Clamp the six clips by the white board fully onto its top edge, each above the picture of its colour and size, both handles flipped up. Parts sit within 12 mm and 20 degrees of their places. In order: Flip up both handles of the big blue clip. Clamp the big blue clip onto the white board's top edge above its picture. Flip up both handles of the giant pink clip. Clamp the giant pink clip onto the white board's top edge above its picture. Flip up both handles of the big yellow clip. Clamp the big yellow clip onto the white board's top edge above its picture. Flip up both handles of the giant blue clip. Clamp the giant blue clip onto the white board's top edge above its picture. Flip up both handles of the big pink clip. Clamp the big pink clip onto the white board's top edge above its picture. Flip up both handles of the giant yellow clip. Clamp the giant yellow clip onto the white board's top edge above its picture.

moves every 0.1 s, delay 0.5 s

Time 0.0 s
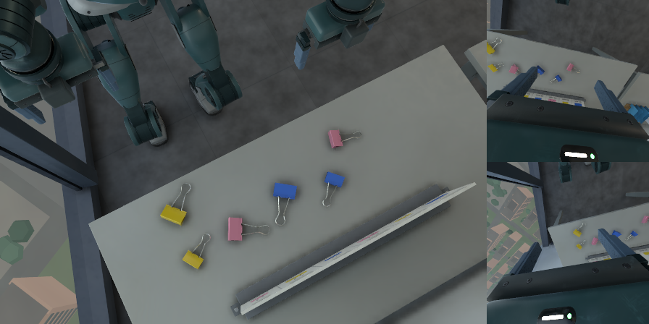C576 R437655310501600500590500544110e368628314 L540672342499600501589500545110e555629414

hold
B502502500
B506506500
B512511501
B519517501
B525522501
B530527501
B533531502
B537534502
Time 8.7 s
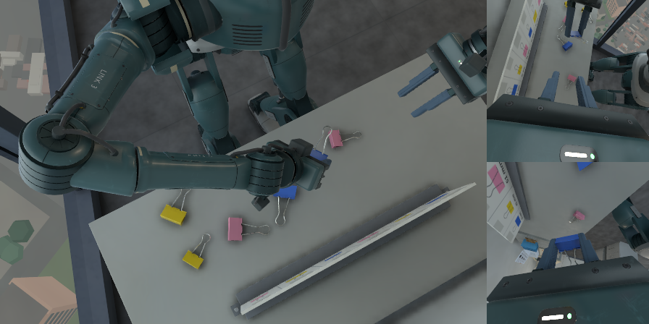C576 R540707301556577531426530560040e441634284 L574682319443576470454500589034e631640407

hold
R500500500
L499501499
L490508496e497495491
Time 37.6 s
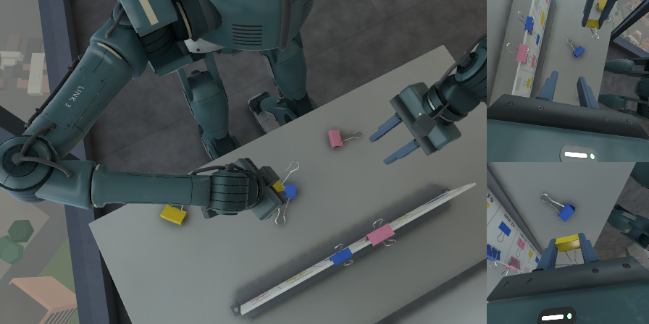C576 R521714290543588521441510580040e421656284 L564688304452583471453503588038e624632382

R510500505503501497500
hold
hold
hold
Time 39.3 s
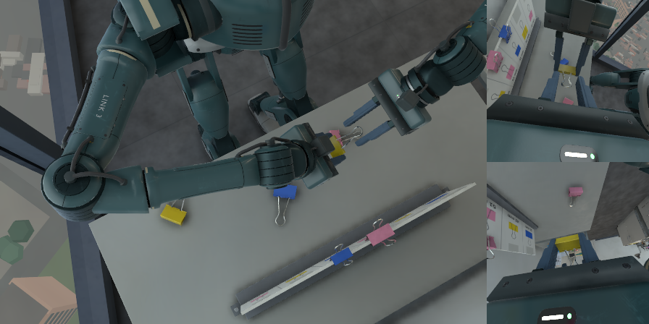C576 R548706306563571533453500588040e440655277 L554694310438571467453500588033e630641389

L496497499
L492494496
L484492492
L478493489
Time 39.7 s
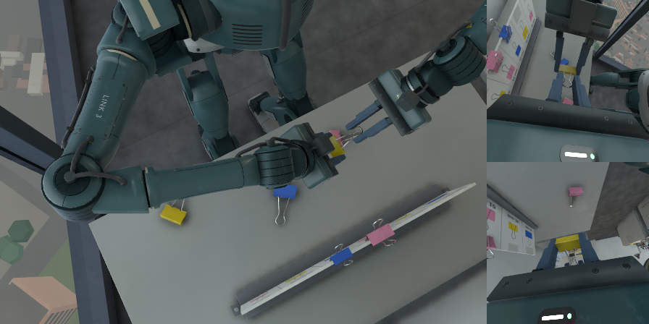C576 R548706306562571533453500588040e440655277 L554694310438571467453500588019e630641389

L476498488
L478503489
L486504493
hold
hold
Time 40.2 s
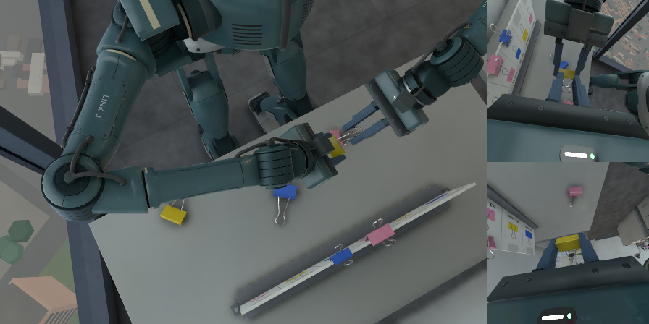C576 R548706306562571533453500588040e440655277 L551692309438571467453500588019e629639386

hold
L500501501500500500520
hold
hold
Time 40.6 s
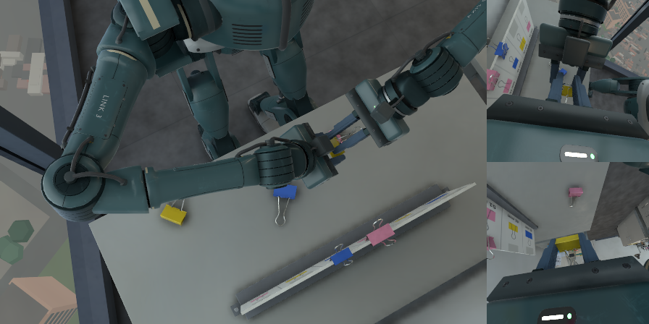C576 R548706306562571533453500588040e440655277 L543692304438571467453500588019e624636377

hold
hold
hold
L504497502498503499500
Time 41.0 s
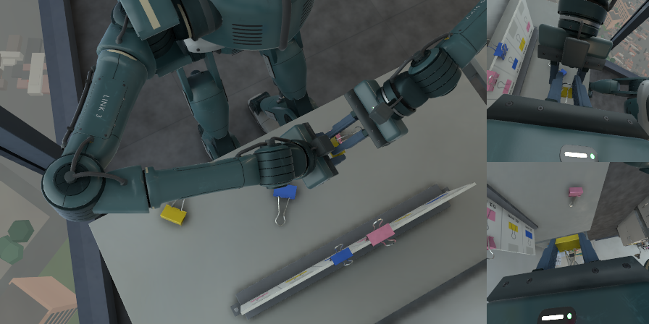C576 R548706306563571533453500588040e440655277 L542692304438571467453500588025e624636377

L511492505493508496500
L514490507484519491500
L512493508473531486500e511516514
L509498505466540482500e510519509
L506500503463543480500e508520504
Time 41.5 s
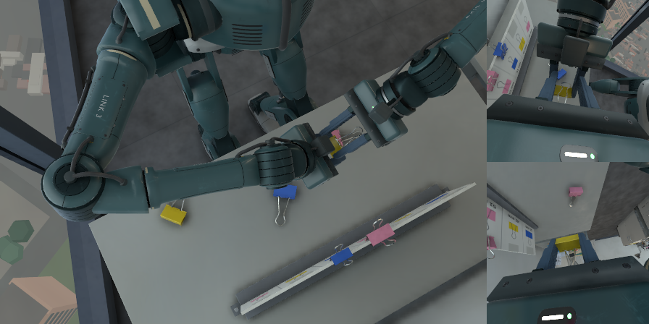C576 R548706306563571533453500588040e440655277 L542692304438571467453500588038e624636377

L504502502463543480500e507520501
L504504502463541481500e506519502
L506507503469534484500
L509512505478525488500
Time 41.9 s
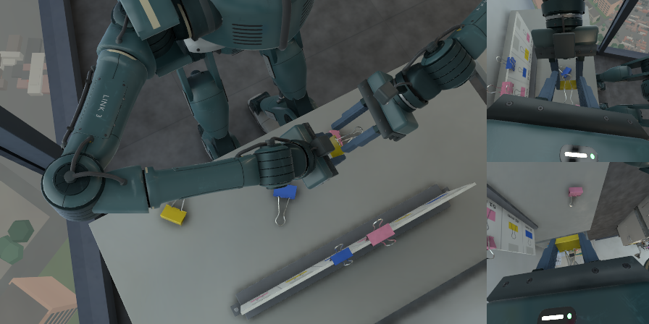C576 R548706306563571533453500588040e440655277 L547689307437571467479525594038e628641382

L508516505487515493500
L505519503494507497500
L499519499
L492519496
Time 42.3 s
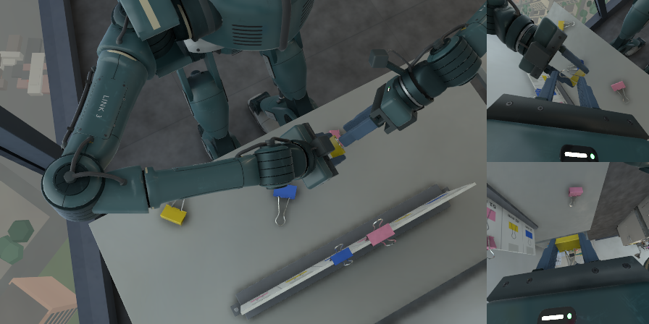C576 R548706306563571533453500588040e440655277 L549690308437571467542566562038e631649384

L487519493
L484519492
L485518492
L487515493e494497484
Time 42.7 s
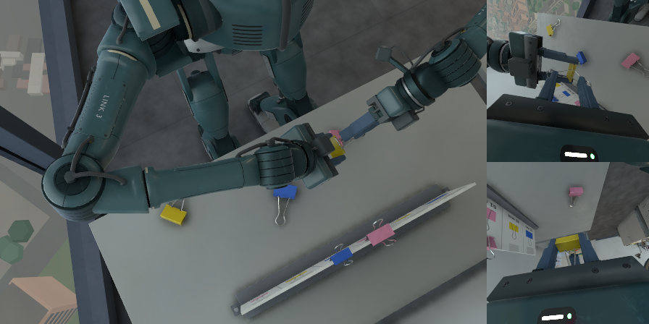C576 R548706306562571533453500588040e440655277 L552696310437570467562571533038e633655386

L491509495e495498488
L495504498
L504496502
L514484508
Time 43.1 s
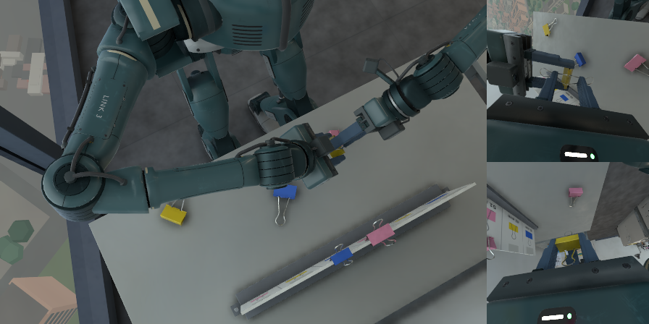C576 R548706306562571533453500588040e440655277 L548704307437571467562571533038e632657381

L520476511
L520476511
R500500500496497498500 L516482508500500500508
R500500500491490495500 L510488505
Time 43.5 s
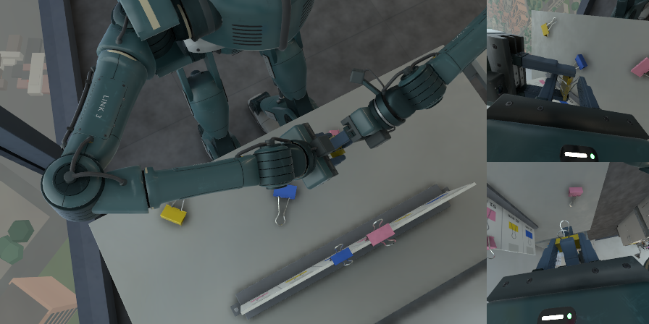C576 R548706306563571533453500588040e440655277 L544708305437571467562571533039e630657376

R500500500483480491500 L505494503500500500509
R500500499475471486500
R500500499468464482500 L500500500501500500504
R500500500464460480500
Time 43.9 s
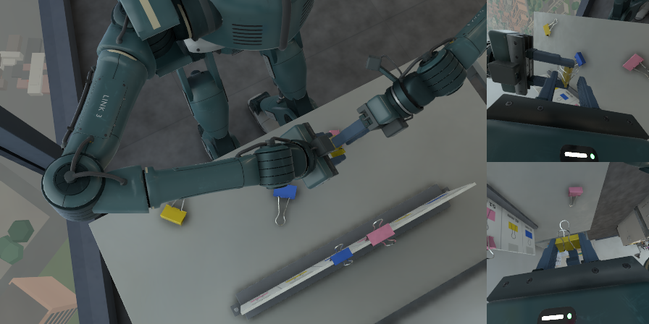C576 R548706306563571533453500588040e440655277 L551700309437570467562571533038e633656384

R500500500463458480500 L500500500500500500505
R500500500463457480500e499509499 L500500500
R500500500463458479500 L500500500500500500504
R500500500463458479500
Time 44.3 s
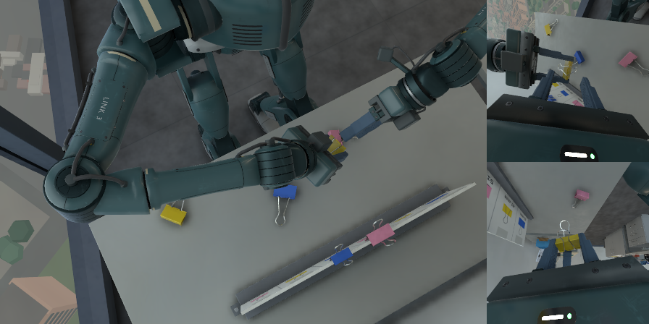C576 R548706306562571533434525570040e440658276 L554697310437570466562571533051e634656388

R500500500463457479500 L500500500500500500504
R500500500463457480500
R500500501462457479500e500506500
R500500501462458479500
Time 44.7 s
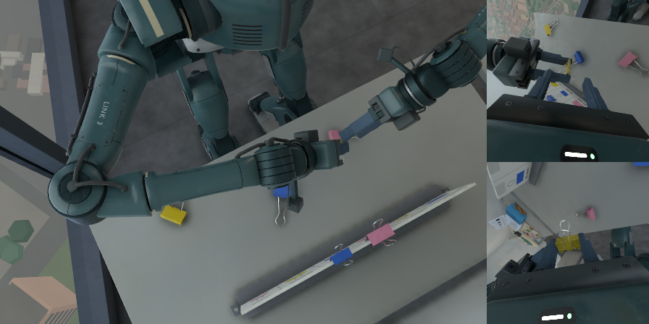C576 R548706306562571533425566500040e440663276 L554697310437571467562571533060e634656388

R500500500463458479500 L496505498500500500496
R500500500465459480500 L490512494
R500500499472468485500 L488515492500500500496e496499485
R500500500485484492500 L491511494
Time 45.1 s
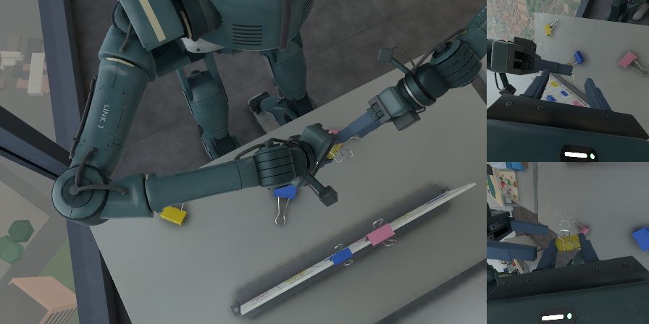C576 R548706306562571533468562428040e440668276 L554697310437571467562571533068e634656388

L496505497500500500475
hold
hold
hold
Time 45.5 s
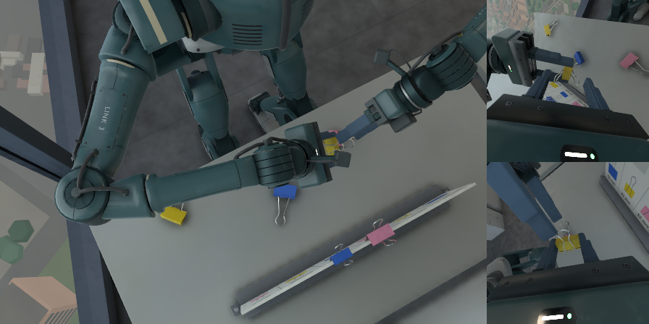C576 R548706306563571533533515407040e440671276 L552699309437571467562571533064e633657385

hold
hold
L500501500500500499492
hold
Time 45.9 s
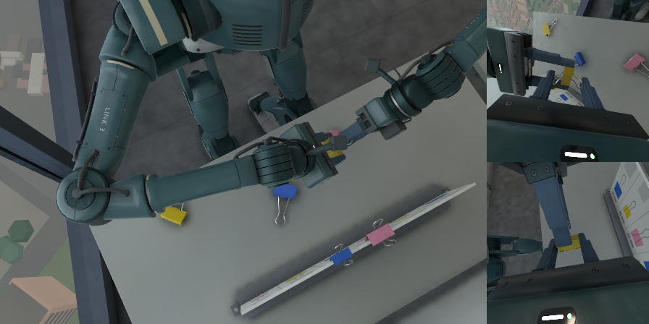C576 R548706306563571532546500411040e440671276 L549702308437570467562571533046e632656382

L500501501500500499504
hold
hold
hold
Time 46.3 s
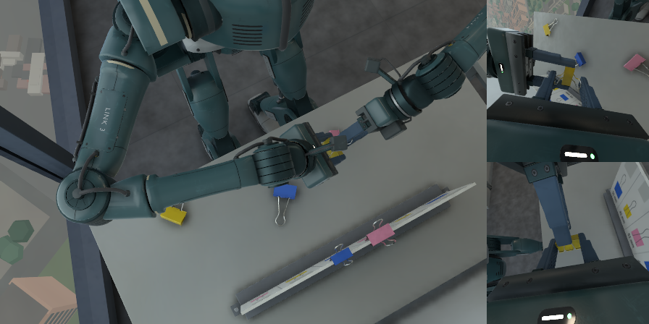C576 R548706306563571532546500411040e440671276 L549702308437570467562571533044e632656382

L500500500
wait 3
R500500499500499501519 L500501500500500500490
hold
R500500500 L500500500500500500490
L500499500500500500490
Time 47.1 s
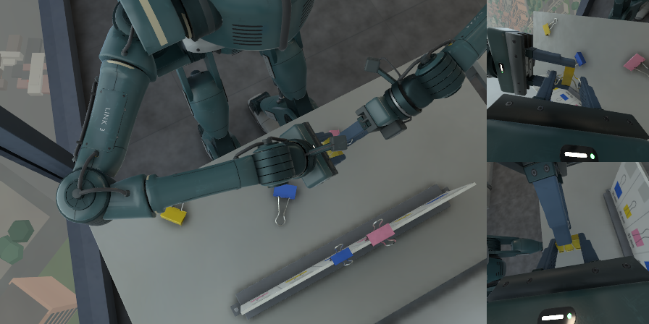C576 R548706306563570532546500411040e440672276 L549702308437571467562571533043e632656382

R495495498 L504495502500500500490
R486485493 L511487506500500500490
R482481491502503502500 L516484506502498500490
R484487492505507506500 L516485503506494499490
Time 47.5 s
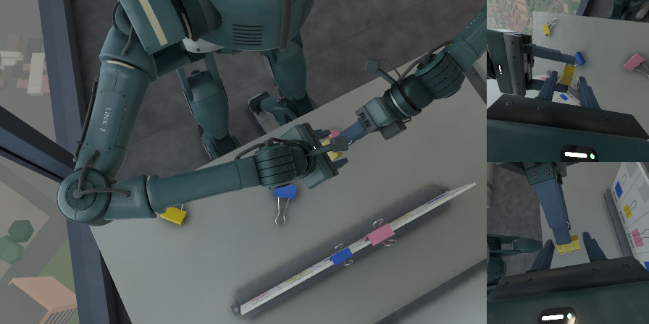C576 R548706306562571533547500412059e440671276 L549702308437571467562571533037e632656382

R486500491509515513504 L520490494513487497490
R484512489515525521500 L527492485521478495490
R482521488518532525505e499487501 L532493477525471494490e487471481
R483527489517536527500 L533496473525468493490e483470475
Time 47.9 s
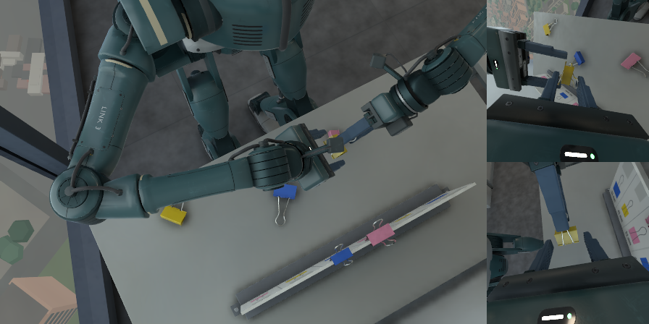C576 R545702304562571533546500411059e437671276 L552699309438571467562571534032e633656384

R487529490515537527500 L532499471522467492490e481473473
R489530492514539526500 L532502470520465491500e478476470
R490531493512540525504 L530505469518464491500e475479468
R490531494510541524500 L529507468516463490500
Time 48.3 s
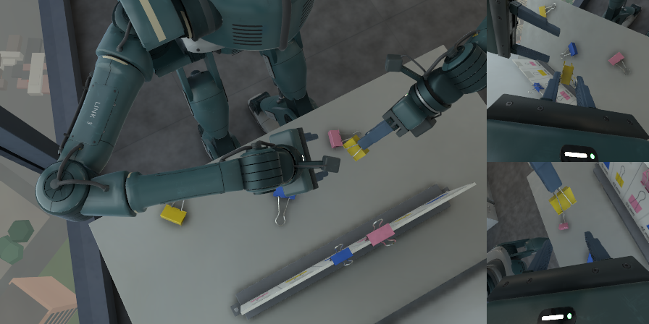C576 R538703300554579530518524405065e434667277 L562695306449581471554557562029e632651385

R492530494507541523500 L527509468513463489500
R493530495505542523500 L526512468510462487500
R494530495503544522500 L522513473507467488500
R494530496501544521500 L515511482504476491500
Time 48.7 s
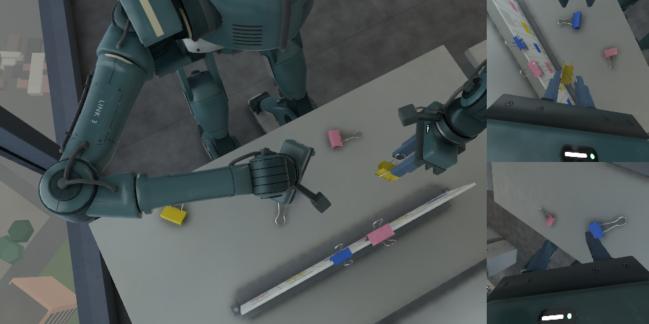C576 R532716296537590524456539419069e437662277 L575695294471594480519527594028e624639374

R495526497499539518500 L508508490502485494500
R497519499498529513500
R498511499499518507500 L500501499
R499504500499508503500
